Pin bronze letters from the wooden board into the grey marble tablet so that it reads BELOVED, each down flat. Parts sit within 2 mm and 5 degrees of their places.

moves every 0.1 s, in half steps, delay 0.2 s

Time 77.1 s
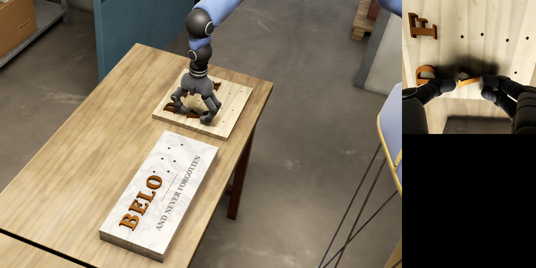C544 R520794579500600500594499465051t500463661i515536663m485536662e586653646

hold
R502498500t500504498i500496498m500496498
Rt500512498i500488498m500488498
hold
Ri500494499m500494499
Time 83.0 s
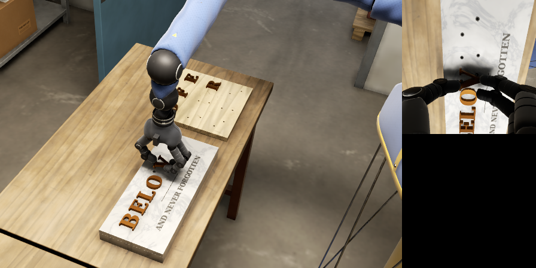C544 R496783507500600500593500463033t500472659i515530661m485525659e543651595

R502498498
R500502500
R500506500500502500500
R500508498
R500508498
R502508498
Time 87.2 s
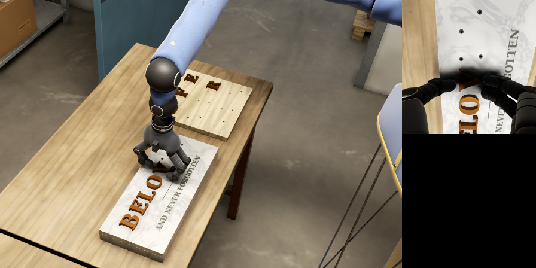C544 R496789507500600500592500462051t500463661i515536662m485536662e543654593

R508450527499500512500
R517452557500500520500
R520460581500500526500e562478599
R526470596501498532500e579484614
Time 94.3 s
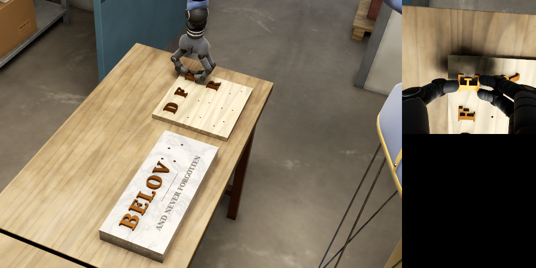C544 R516791633500600500593500465036t500470659i515528660m485528660e610654660

R502484498
hold
hold
hold
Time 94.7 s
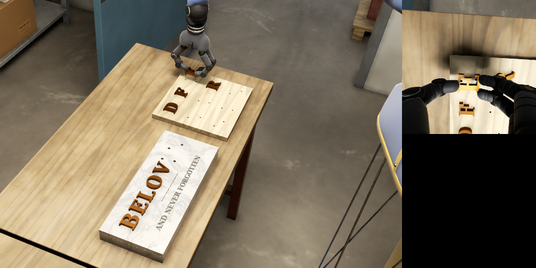C544 R516787633500600500593500464036t500470659i515528660m485528660e611653661

R502486496
R501474492
R500460480502500506500
R499450466507500509500e515484507
R499446442511500515500e512484505
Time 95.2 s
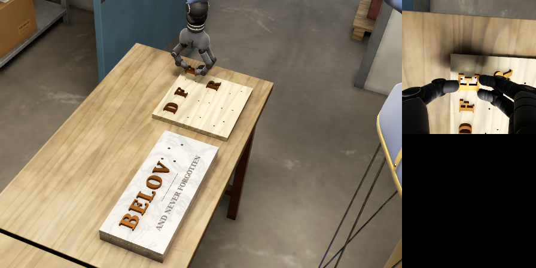C544 R516784632500600500594500465036t500470659i515528660m485528660e611652661

R494446420514500523500e512488505
R495456406514500529500e508496503
R492462400513500533500e500496500
R492472398511498533500
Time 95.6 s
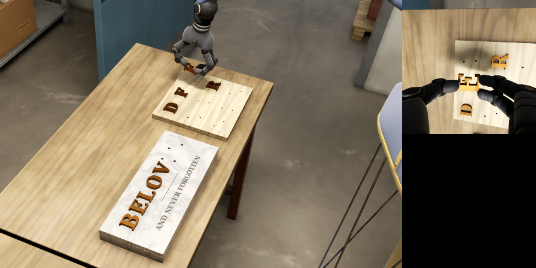C544 R515774619485599508592517465036t500470659i515528660m485528660e615649662

R492478396509498531500
R492484398504498528500
R490484394500498524500e463508483
R492486396495498516500e454500478
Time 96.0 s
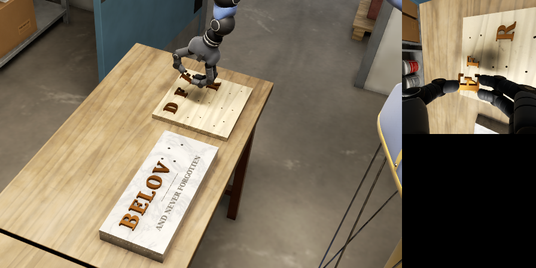C544 R512768598463591516586541468036t500470659i515528660m485528660e612649661

R490490394493498509500e441500471
R488492397492498503500e435500463
R488496395490498501500e433496459
R488500397489496493500
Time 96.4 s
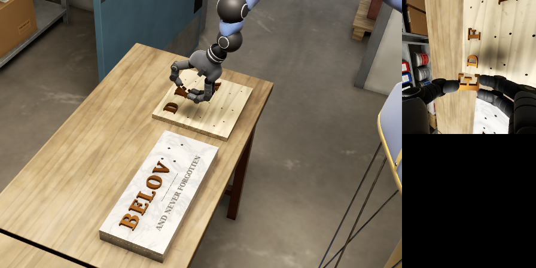C544 R509766575453587512581548467036t500470659i515528660m485528660e600649655

R488498399489496485500
R488502399488498477500
R484506399490500471500e414492427
R482510399491500465500e407488411
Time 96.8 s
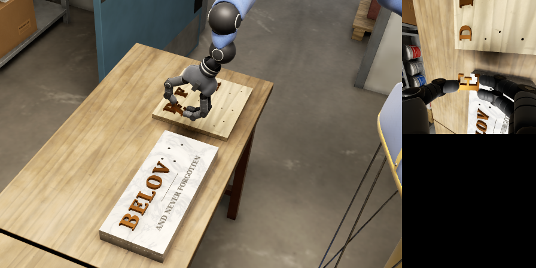C544 R507767553460591504585539466036t500470659i515528660m485528660e583647644

R484514405495498462500
R487520417497498466500
R488524429500500470500
R492528450500500476500
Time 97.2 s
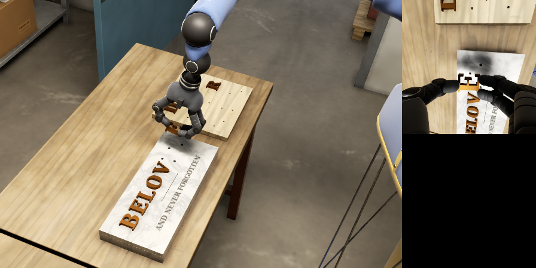C544 R504771532484599500592514465036t500470659i515528660m485528660e564645625

R497530468501500484500
R501526486
R502518494
R502512498
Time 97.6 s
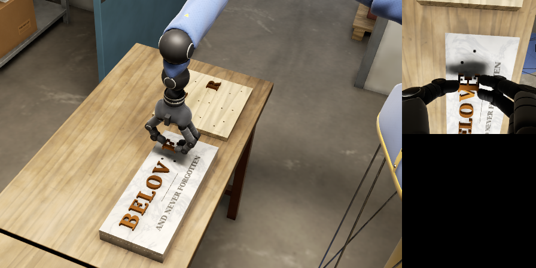C544 R502778522500600500593500465036t500470659i515528660m485528660e552649610

R502510498
R502508498
R502506498
R502502498
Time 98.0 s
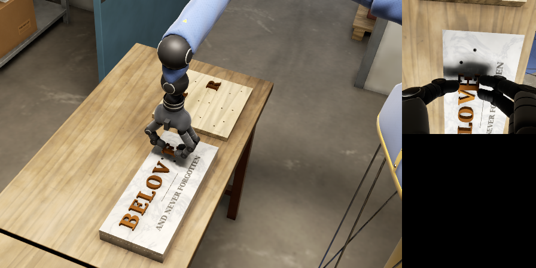C544 R502781522500600500594500465036t500470659i515528660m485528660e551652609

R502500498
hold
hold
hold
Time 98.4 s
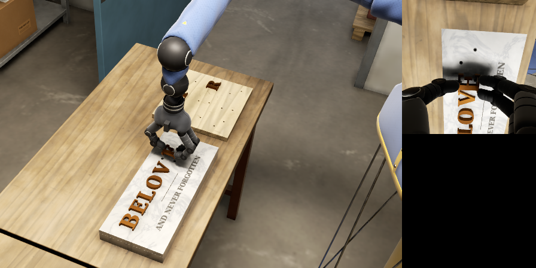C544 R502782522500600500594500465036t500470659i515528660m485528660e551653609

R502500498
R500502498m500493498
R500504498
R500504498
R500506498e496502498
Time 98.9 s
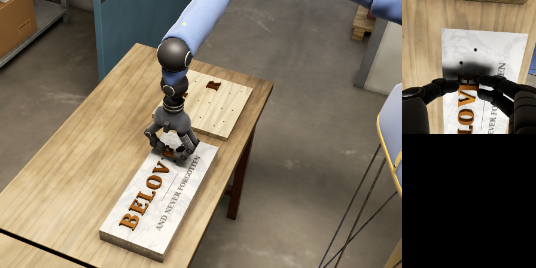C544 R502783522500600500594500465036t500470659i515528660m485528660e551653609

R502508498
R502508498
R502508500
R502508500
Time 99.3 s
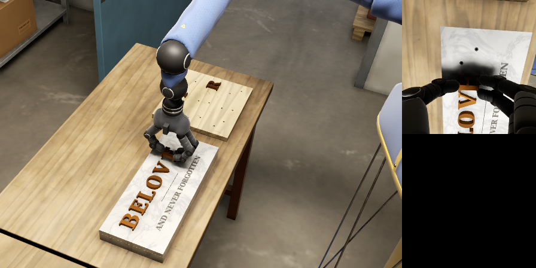C544 R502785522500600500594500465036t500470659i515528660m485528661e551654608

R502508500
R502508500
R502506500
R502504500
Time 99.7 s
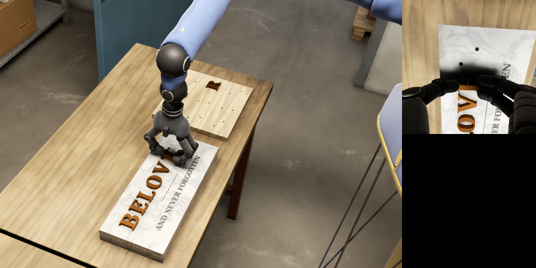C544 R502788522500600500594500465036t500470659i515528660m485528661e551655608

R502504498
R502504498
hold
hold
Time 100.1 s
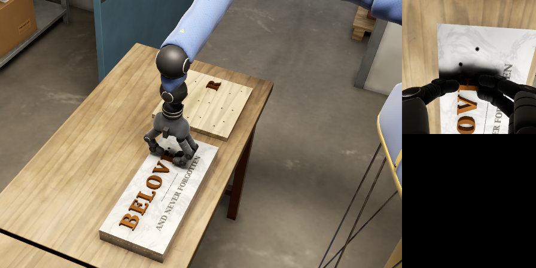C544 R502789522500600500594500465036t500469659i515527660m485527660e550656608

hold
R502504500
R502506500
R502508500
R502496498
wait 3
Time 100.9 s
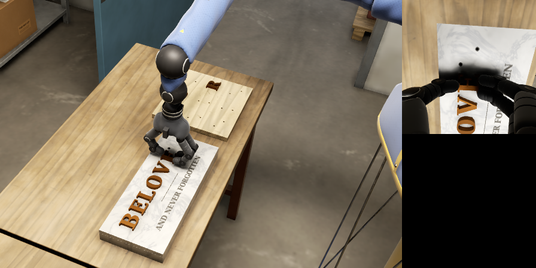C544 R502789522500600500594500465036t500469659i515527660m485527660e550656608

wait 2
R502498500t500505498i500496498m500496499
Rt500501500i500499500m500499500
Rt500499500i500501500m500501500
Rt500497500i500503500m500503500
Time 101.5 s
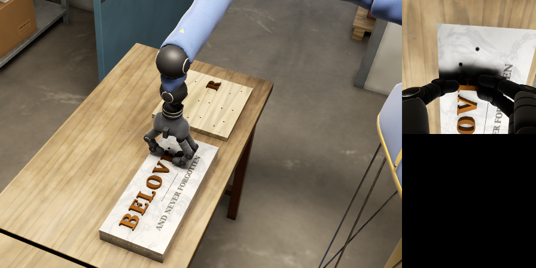C544 R502789522500600500594500465036t500469659i515527660m485527660e550656608

Rt500495500i500505500m500505500
Rt500494500i500507501m500508501
Rt500495502i500506502m500506502
Ri500504502
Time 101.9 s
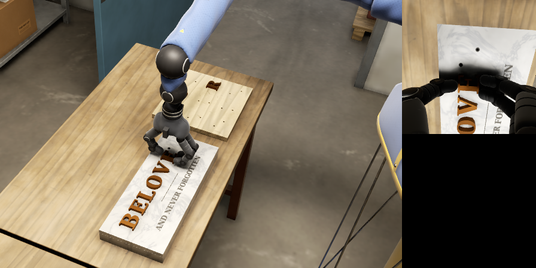C544 R502789522500600500593500465043t500466659i515531660m485531660e551656608

Rt500499501
hold
R502496498t500501500
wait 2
R504488498
R504474500
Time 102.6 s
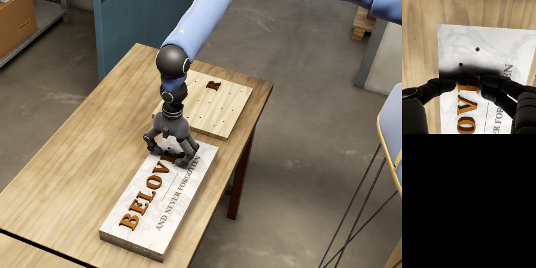C544 R502789522500600500594500465051t500463661i515536662m485536662e551656608

R502456506498500506500
R501444518499500514500
R504444548500500524500
R506450576501500532500e574474592
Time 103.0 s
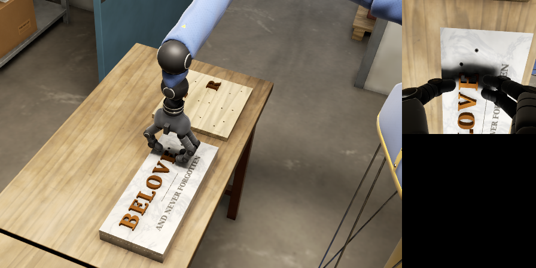C544 R502784523498600500593502465051t500463661i515536662m485536662e552654610

R507464594503500534500
R504474600507500534500
R502486602508500525500
R500494602507500515500e576502568
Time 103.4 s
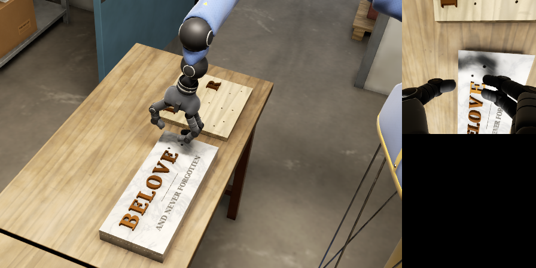C544 R502774538477597500591522465051t500463661i515536662m485536662e566648628

R500502600506500502500
R498508602505502490500
R496518599500502478500
R496526597498500470500e517502513
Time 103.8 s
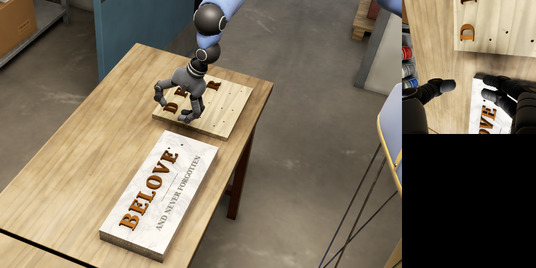C544 R501773561466594505588534466051t500463661i515536662m485536662e582648643

R497534583495500466500e496506496
R495538563493500466500e479510486
R497542540494500472500
R498538522497500482500
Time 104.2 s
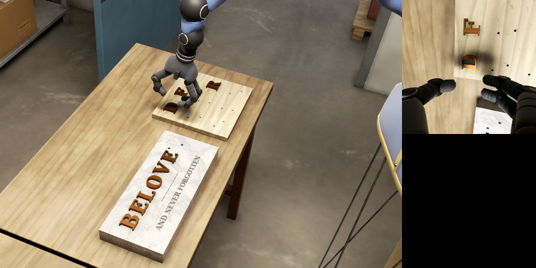C544 R500779582485599503593515466051t500463661i515536662m485536662e586649646

R505534508499500492500
R502516502
R504506498
R502500498
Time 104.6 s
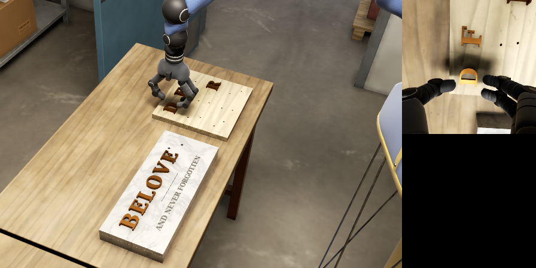C544 R500788588500600500594500466051t500463661i515536662m485536662e582652642

hold
R500498498
hold
hold
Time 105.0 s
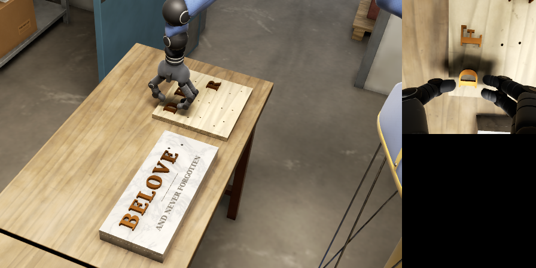C544 R500789588500600500594500466051t500463661i515536662m485536662e581653642

hold
R502500496
R500506496500502500500
R500512498
R500516498500502500500
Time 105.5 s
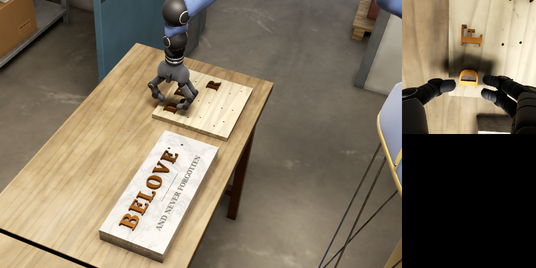C544 R500790588500600500594500466051t500463661i515536662m485536662e581653642

R502516498
R502512498
R502506498
R502502498
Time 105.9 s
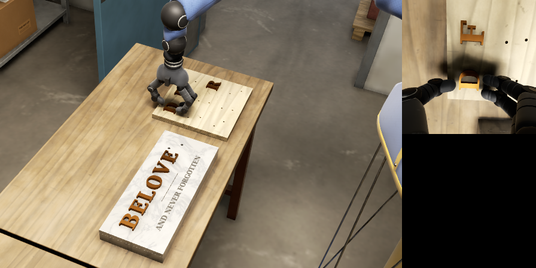C544 R499794588500600500593500464051t500463661i515536662m485536662e580655641

hold
hold
Rt500504498i500496498m500496498
Rt500505498i500495498m500495498
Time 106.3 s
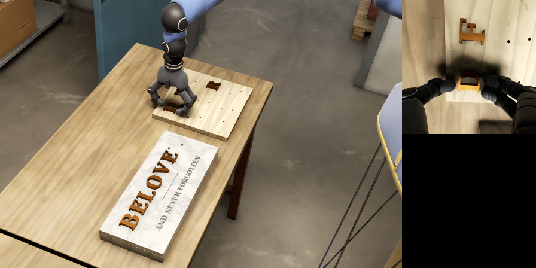C544 R499795588500600500593500464051t500463661i515536662m485536662e580656641

hold
Ri500494499m500496499
Rt500502500i500495500m500495500
Rt500507500i500495500m500495500
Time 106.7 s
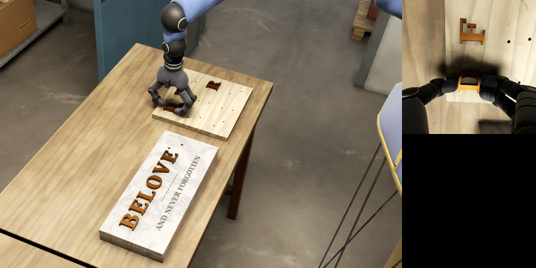C544 R499795588500600500593500464042t500467659i515531660m485531660e580656641

Rt500506500i500495500m500495500
Ri500495500m500501500
Rt500500499i500498499m500498499
Rt500503497i500496498m500496498
